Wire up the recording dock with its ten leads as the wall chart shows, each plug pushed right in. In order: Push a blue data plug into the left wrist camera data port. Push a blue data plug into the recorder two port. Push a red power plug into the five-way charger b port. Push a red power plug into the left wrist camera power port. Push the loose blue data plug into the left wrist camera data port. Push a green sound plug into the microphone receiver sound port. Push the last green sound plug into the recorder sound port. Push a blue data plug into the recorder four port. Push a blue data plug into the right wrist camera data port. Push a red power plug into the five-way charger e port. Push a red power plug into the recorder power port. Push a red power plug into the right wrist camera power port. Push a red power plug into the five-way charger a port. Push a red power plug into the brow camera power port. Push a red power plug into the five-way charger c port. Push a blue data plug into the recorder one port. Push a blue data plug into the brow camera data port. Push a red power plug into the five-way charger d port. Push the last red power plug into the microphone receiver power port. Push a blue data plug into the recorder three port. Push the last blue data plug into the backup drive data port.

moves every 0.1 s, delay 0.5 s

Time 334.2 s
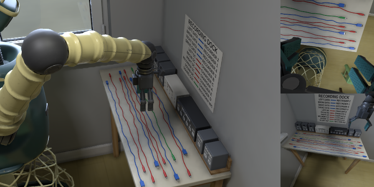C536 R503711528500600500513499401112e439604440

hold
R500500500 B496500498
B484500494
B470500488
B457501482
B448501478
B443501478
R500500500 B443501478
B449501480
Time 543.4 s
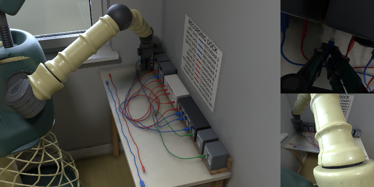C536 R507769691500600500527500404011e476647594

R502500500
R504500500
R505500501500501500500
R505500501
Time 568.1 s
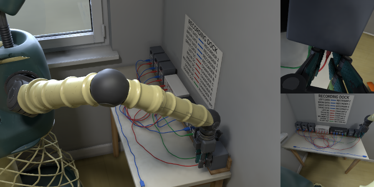C536 R566769500500600499527499404019e477645457

R476479496500512500500
R474488495500517500500e481482494
R474495495500519500500
R474499495500519501500
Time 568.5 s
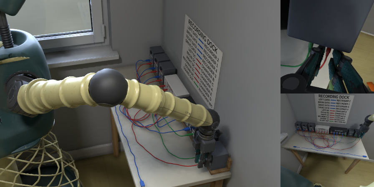C536 R565767499500600499527499404019e475643456

R474498496500519501500
R475498496500518500500e486483502
R474498495500518500500e486484503
R474498495500519501500e486483505
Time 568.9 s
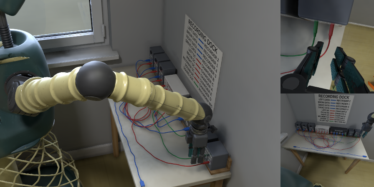C536 R556759497501600500511500401029e466635453

R474499495500519501500e487482507
R474499495500518500500e487482508
R474499495500518500500e486482509
R473499495500519501500e487482511
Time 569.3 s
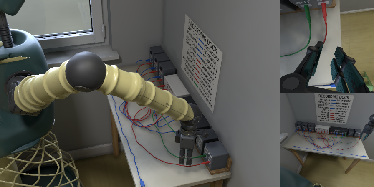C536 R545759495501600500483500402029e460627453

R473499495500519501500e487482511
R473499495500518500500e487483512
R472500495499518500500e488483513
R472500495500519501500e490482518
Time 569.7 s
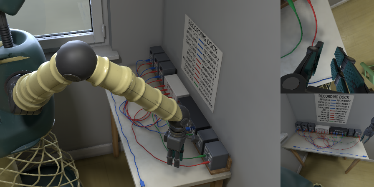C536 R534759492501600500456500410029e454619456

R472500495500519501500e493478529
R472501494500518500500e493480528
R472502494499518500500e493485521
R472507494500518500500e496490516
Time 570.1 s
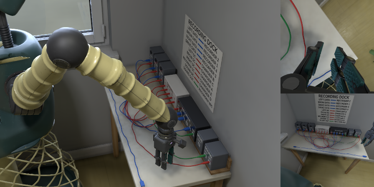C536 R522759490501600500432501426029e448612461

R475514495500517500500e504495514
R482522496500512501500e515503512
R489527498500507501500e523510510
R495525499500503500500e522511506
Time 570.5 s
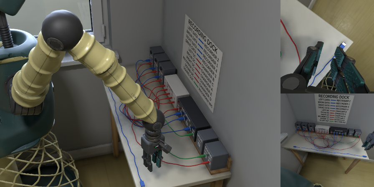C536 R510759487500600500414500448029e444603471

R498517500e517509503
R499510501e511506502
R499505501
hold
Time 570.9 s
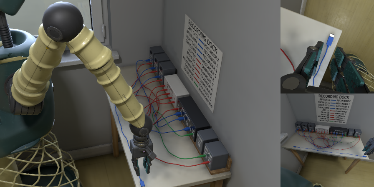C536 R500765485500600500405500470029e445601477

R500501500
R500500500
hold
R500500501500500500494
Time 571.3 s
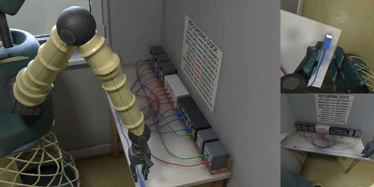C536 R498773485500600500404500473029e453605479

R502506502
R505512503
R504514502
R501512500
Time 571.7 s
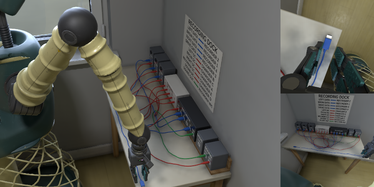C536 R498774485500600500404500473029e454605479

R500507500500501500500
R500504500
R500502500
R500502500
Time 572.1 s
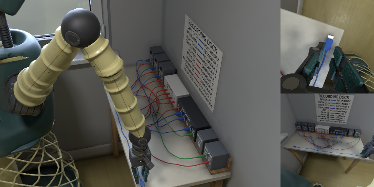C536 R500777485500600500404500473023e457607480

hold
R500502500500500500490
R500502500500500500490
R500502500499500500490
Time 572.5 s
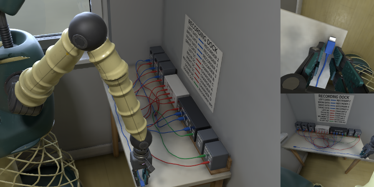C536 R500780485500600500404500473023e460610481

R500501501499500500492
R500501501500500500492
R500501500500500500492
hold
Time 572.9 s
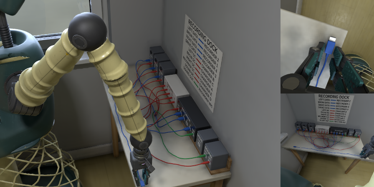C536 R500780485500600500404500473022e460610480

hold
R500491500500499500500
R500479500500498500500
R500464501500494500500e465480489
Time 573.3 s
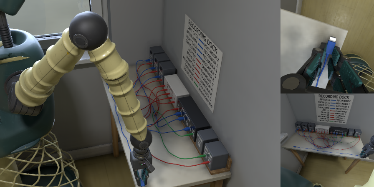C536 R500781485500600500404500473015e461610481

R500455502500491500500e456478484
R502453506500487500500e456480484
R506458512500484500500e466483495
R511471520499482501500e485489507
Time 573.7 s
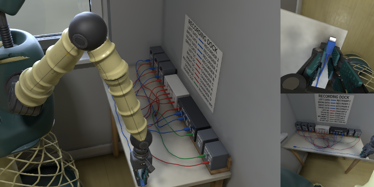C536 R500780485500600500404500473015e459609481

R516482528500482501500e499496508
R518493532500482500500e510503505
R518499534501481500500
R518500535501481500500
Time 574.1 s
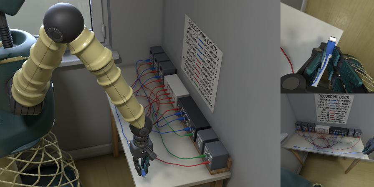C536 R500762486501600500408501461015e442600475

R519500535501482500500
R519500535500482500500
R519500535500482500500e518510503
R518500535501482500500e518512501
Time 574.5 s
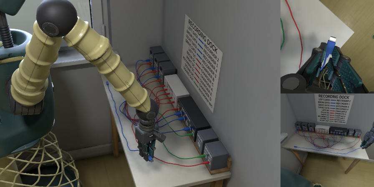C536 R506753497500600499422499438015e440598479

R518500534501482499500e519511503
R518500534501482499500
R519500535501482500500
R519500535501481500500
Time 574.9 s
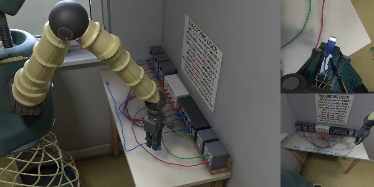C536 R515753512499600499442499419015e448601481

R519500535501481500500
R518500535500482500500e520514508
R518501534500482499500
R518503534501482499500
